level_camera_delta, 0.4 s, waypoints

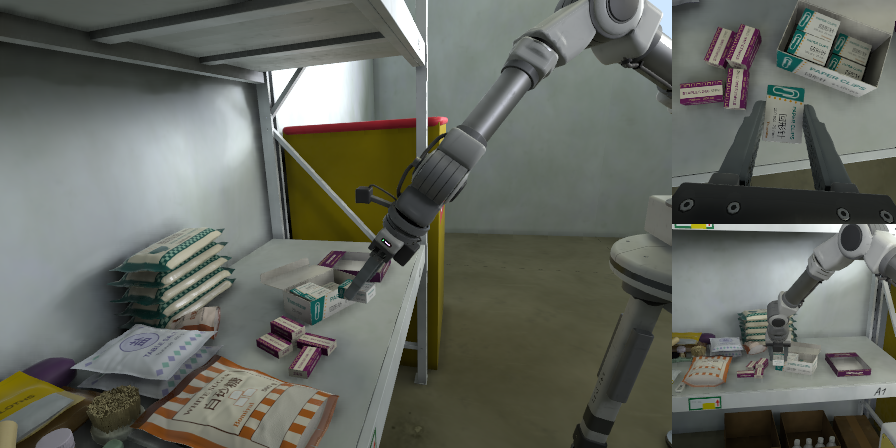R 20 279 608, -52 81 29, 49 0 87, 37. Camera 876, -2 26 97, 100 6 0

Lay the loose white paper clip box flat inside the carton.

R467493541500534500494
